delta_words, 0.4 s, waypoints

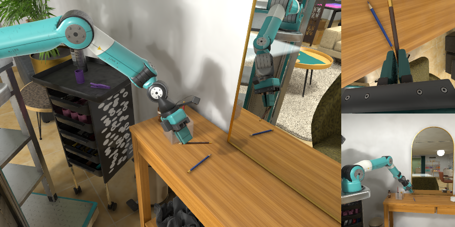R 52 568 709, 50 80 -33, 41 -55 -73, 7. Camera 688, 0 55 84, 100 0 0

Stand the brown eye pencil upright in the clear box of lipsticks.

R left 14 up 35 away 36 tipnear 20 ccw 20 tipleft 10 close 6
